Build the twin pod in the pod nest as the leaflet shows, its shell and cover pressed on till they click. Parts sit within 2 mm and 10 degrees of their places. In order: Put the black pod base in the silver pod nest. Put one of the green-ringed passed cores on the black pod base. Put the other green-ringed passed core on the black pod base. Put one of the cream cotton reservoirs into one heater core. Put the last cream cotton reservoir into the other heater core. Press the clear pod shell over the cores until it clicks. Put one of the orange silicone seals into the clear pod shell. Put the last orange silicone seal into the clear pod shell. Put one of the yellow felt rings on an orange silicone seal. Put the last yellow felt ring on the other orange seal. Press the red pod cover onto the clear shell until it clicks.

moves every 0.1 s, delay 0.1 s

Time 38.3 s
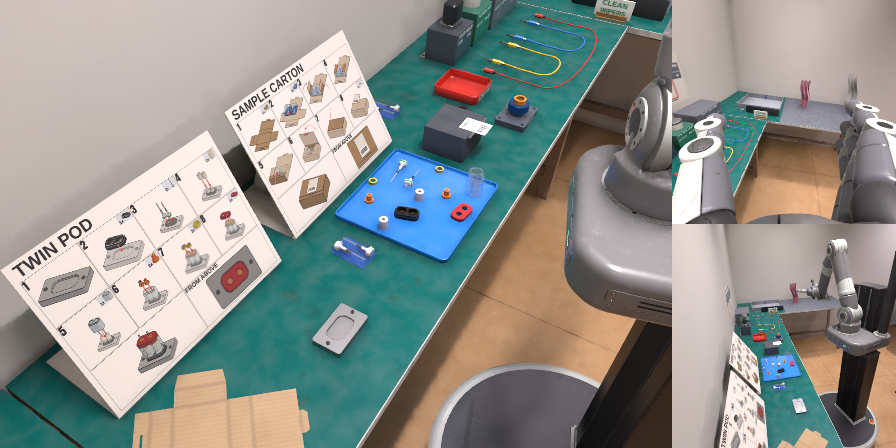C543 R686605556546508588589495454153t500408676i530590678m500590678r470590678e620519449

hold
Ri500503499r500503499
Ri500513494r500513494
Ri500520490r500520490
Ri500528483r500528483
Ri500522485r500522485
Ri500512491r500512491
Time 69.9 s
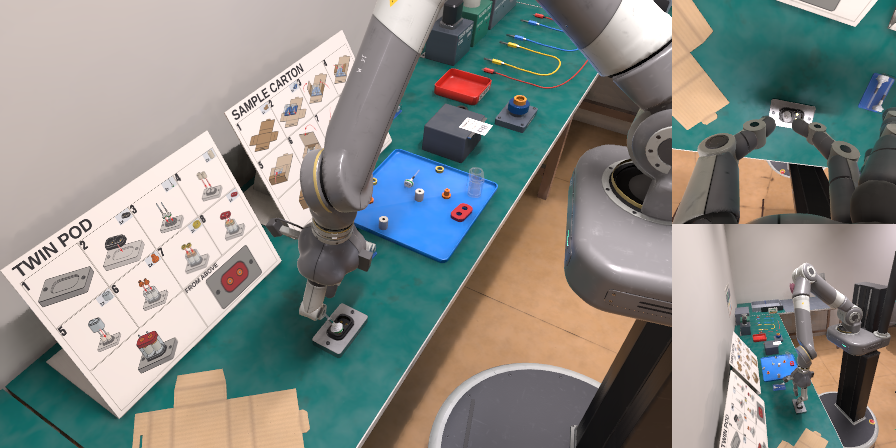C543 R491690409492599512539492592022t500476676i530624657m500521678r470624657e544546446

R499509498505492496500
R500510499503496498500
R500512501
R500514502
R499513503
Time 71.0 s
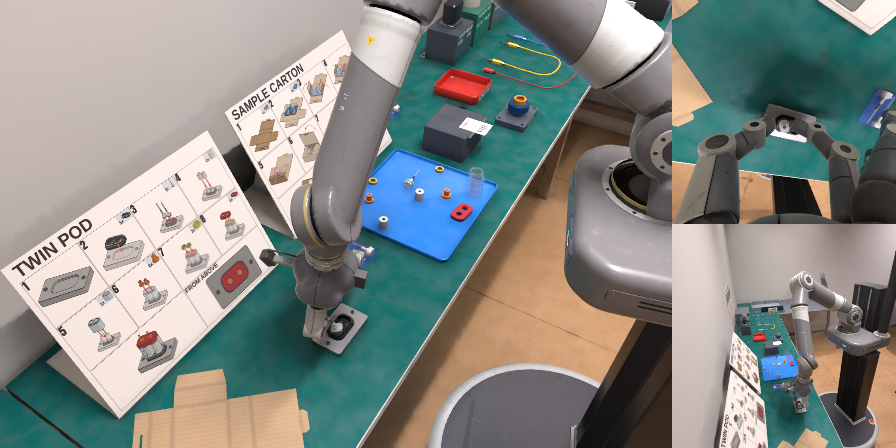C543 R491700410496598518528484595022t500476676i530624657m500521678r470624657e536555443

Rt500505500m500495500
Rt500505500m500495500
Rt500505500m500495500
Rt500505500m500495500
Rt500505500m500495500
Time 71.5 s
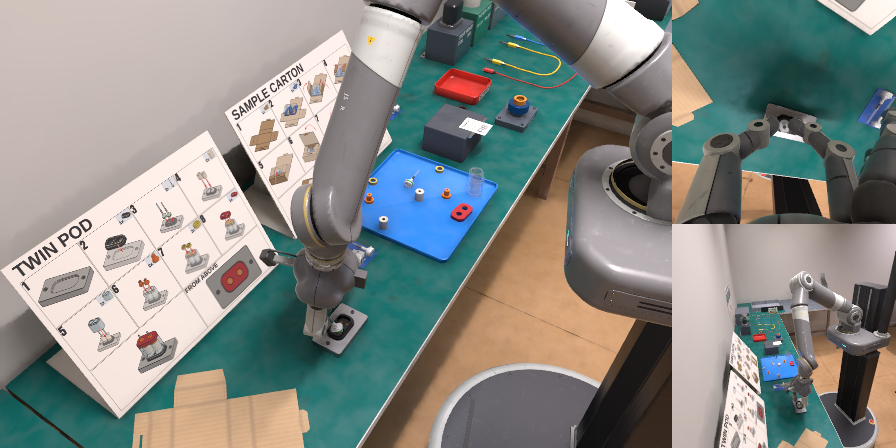C543 R491700410496598518528484595010t500482676i530624657m500515678r470624657e536555443

Rt500505500m500495500
Rt500505500m500495500
Rt500505500m500495500
Rt500502499i500500501m500496498r500499501
R501500500500500501500t500503499i500495504m500495498r500495504
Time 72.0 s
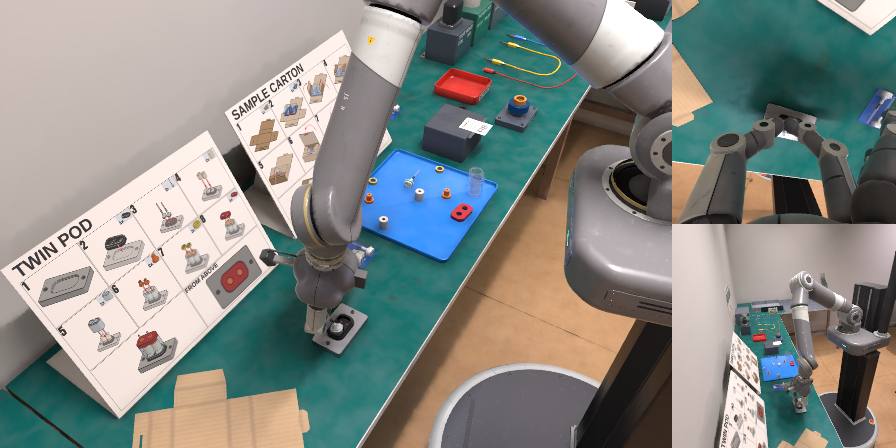C543 R491700410496598518528484595000t500489676i530624657m500508679r470624657e536555443

R503499501500500507500t500503499i500493505r500493506
R506498501500500512500i500496504r500493506
R509498500499500514500i500501499r500494505e510483490
R509499501499500515500r500495503e508487493
R509499501499500515500i500503498r500497502e505493498
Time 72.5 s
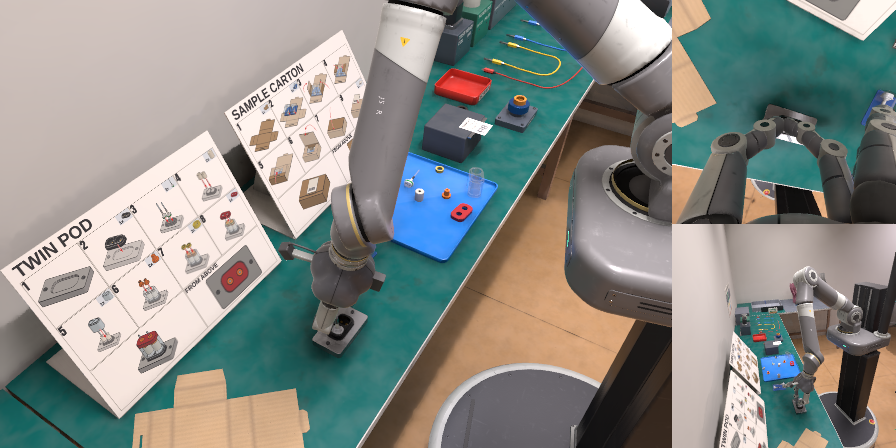C543 R493700410478596517530490595000t500489676i530615665m500507678r470616664e539549439

R509499500499500515500r500498501e502501507
R509500501499500515500
R507501501499500514500i500501499
R504501499499500509500
R501502498500500504500i500499500m500497499
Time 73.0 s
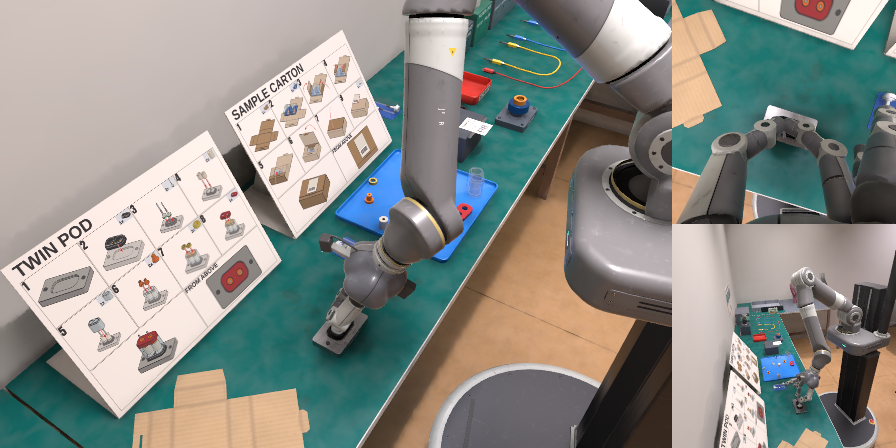C543 R497700411454588515531500595000t500490676i530618663m500506677r470613666e539551444

Ri500498501
R500502501i500497502
Ri500497503
Ri500497502
hold
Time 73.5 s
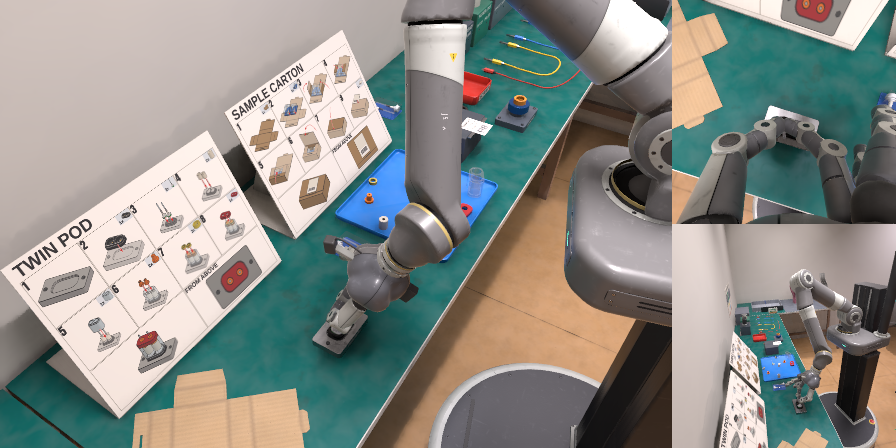C543 R497700410452587516531500595000t500490676i530615665m500507678r470613666e538553445

Ri500501499
Ri500501499
Rt500498500i500503498m500501500r500503498
Rt500491500i500507495m500509500r500508494
Rt500487500i500510492m500514500r500510492
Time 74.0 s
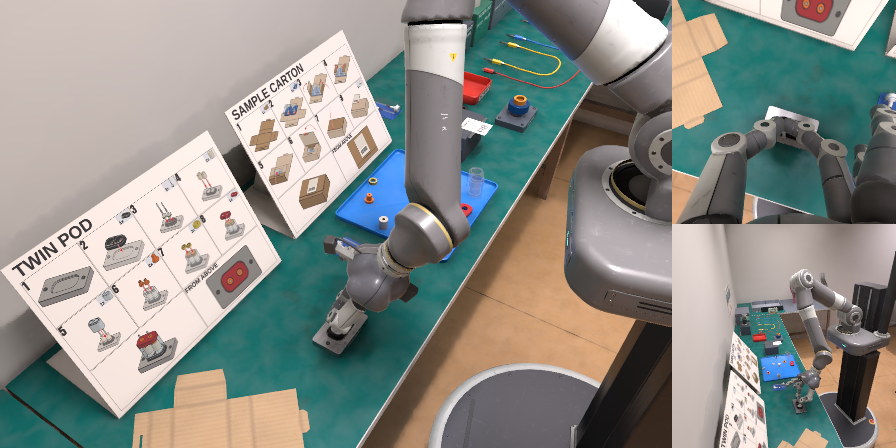C543 R497700410452587516531500595000t500489676i530615665m500507678r470614665e538553445

Ri500508493m500513500r500509493
hold
Ri500505496
Rt500498500i500503497
Ri500503497
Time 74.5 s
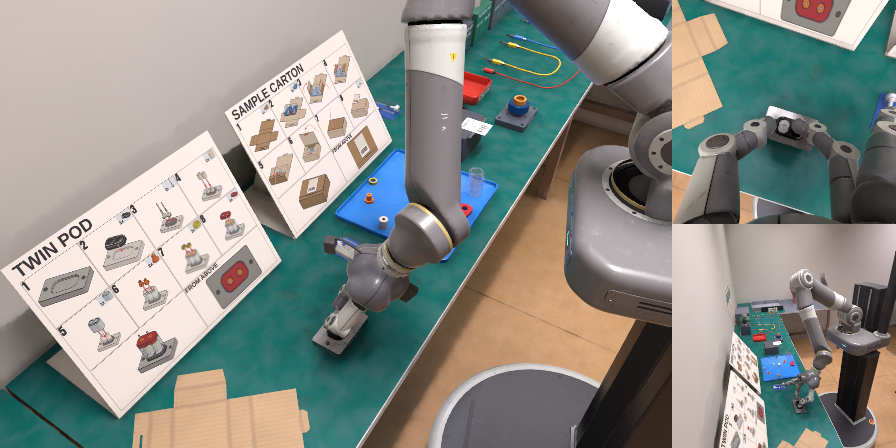C543 R497700410452587516531500595022t500477676i530624658m500521678r470625657e538553445

R500499500
hold
R500496500
R500492500
R501488500
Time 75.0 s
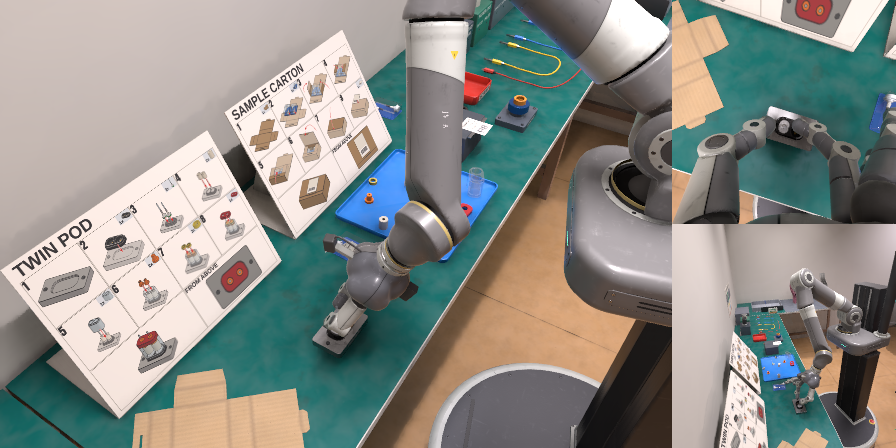C543 R497699410452586515531500595022t500476676i530624657m500522678r470625657e539552445

R501485500
R500487500
R499491500
R500495500
R500498500
